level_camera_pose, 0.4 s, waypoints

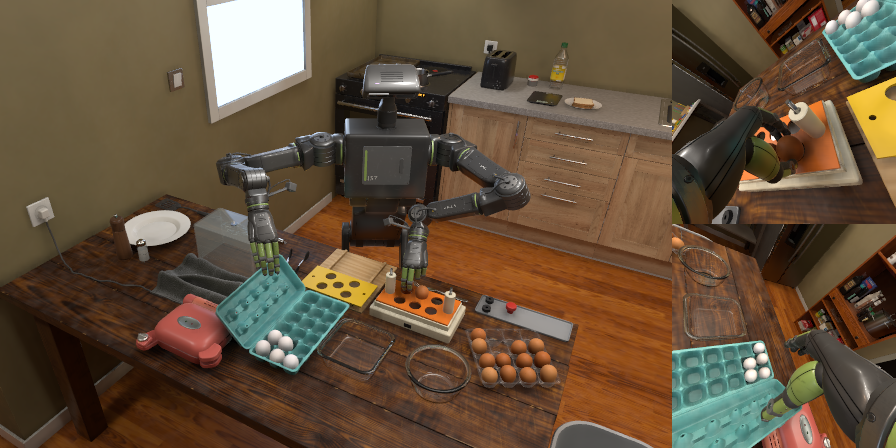R -178 854 1224, 1 100 0, 29 0 -96, 96, tips 15 -12 123, 21 106 124, 4 106 125, -13 107 122, -28 104 102. L 236 1047 1365, -2 99 -13, 22 13 97, 35, tips 15 -22 124, 24 -72 125, 6 -72 125, -10 -42 56, -22 -42 51. Base. Camera 1910, 0 52 86, 100 -1 0
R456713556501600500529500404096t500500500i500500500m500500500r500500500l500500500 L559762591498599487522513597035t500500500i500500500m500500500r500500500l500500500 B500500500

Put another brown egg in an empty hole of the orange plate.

R455714556 L559764591498599486522514597021t502491499i499505499m500503499r500499499
